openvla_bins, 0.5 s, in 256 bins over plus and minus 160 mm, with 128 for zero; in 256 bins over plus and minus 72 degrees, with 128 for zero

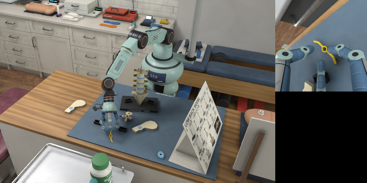R -152 208 1449, 7 99 -14, -12 15 98, 34, tips 0 -25 146, 21 13 146, -22 12 146. Base. Camera 1054, 3 -82 -57

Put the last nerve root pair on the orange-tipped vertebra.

130 150 125 127 128 128 62 128 128 128 128 128 128 128 128 128 128 128 128
